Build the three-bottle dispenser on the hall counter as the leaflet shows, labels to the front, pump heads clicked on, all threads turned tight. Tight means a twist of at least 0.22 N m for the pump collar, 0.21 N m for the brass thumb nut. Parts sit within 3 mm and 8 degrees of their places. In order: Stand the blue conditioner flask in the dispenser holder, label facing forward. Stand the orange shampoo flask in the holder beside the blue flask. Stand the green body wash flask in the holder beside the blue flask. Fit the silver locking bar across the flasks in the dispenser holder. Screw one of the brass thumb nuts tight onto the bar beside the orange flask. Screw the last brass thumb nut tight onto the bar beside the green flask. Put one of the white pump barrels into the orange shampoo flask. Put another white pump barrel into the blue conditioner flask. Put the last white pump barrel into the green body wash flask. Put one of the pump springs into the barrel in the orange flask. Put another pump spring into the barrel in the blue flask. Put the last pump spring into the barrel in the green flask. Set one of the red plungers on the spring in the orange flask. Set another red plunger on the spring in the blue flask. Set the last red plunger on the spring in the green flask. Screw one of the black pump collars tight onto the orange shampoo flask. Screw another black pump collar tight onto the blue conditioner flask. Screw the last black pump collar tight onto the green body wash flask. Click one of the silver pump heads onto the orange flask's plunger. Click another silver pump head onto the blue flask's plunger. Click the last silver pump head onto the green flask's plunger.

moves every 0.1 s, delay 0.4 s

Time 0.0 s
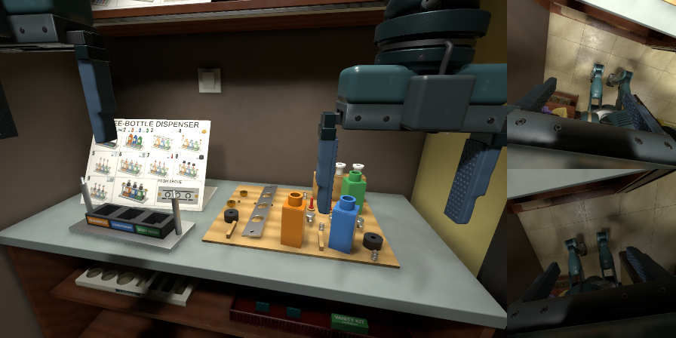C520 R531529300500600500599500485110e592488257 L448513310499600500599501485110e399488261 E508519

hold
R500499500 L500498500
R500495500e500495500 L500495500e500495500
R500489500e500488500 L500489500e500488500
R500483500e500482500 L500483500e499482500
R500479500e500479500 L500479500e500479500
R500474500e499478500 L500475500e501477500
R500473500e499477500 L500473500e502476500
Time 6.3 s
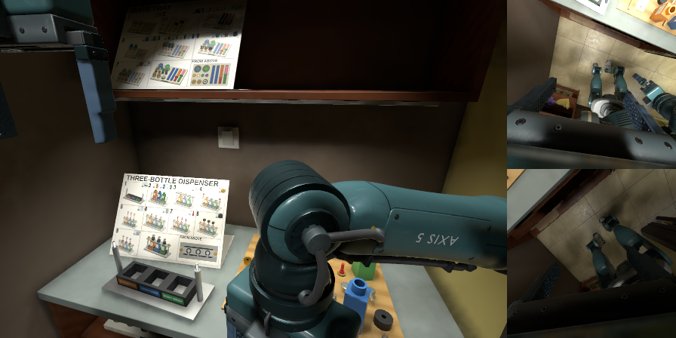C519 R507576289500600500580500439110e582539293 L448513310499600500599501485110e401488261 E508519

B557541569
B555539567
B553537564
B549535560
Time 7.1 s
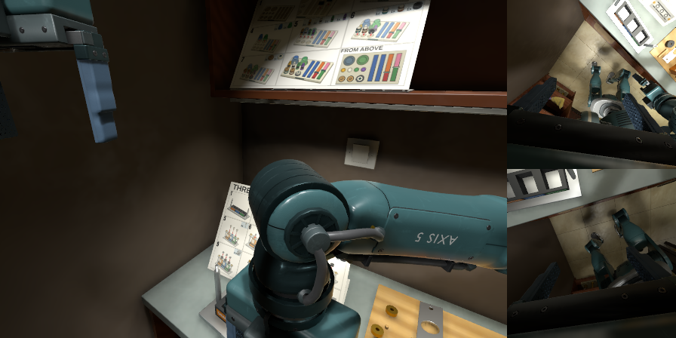C520 R507576288500600500580500439110e583539292 L448513310499600500599501485110e401488261 E508520

B509506512
hold
hold
hold
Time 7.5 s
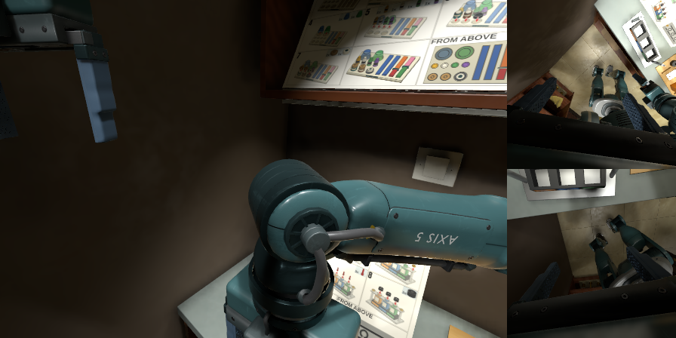C520 R507576288500600500580500439110e580539296 L448513310500600500599500485110e400488261 E508520

hold
hold
hold
hold
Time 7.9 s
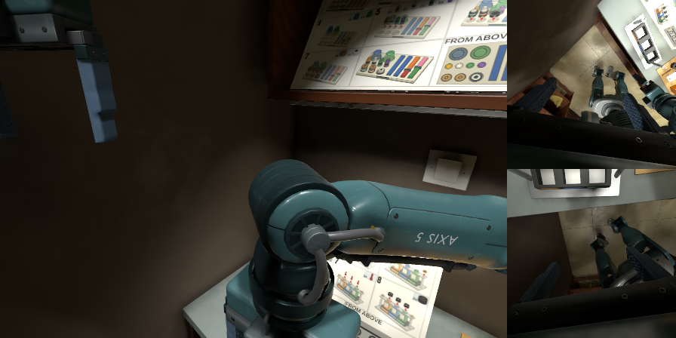C519 R507576289500600500580500439110e580539297 L448513310499600500599501485110e399488262 E508519

E496502
E477511
E446527
E412544
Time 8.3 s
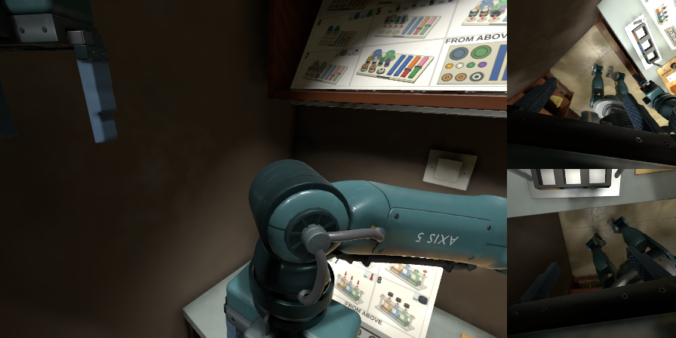C520 R507576289500600500580500439110e580539297 L448513310499600500599501485110e399488261 E508519

E386558
E375563
E382559
E406547
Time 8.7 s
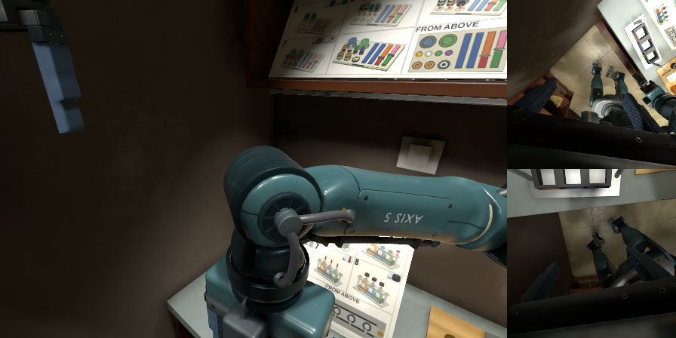C523 R499574289500600500586500449110e571537306 L439512304499600500600501496110e396487250 E502523

E442529
hold
hold
hold
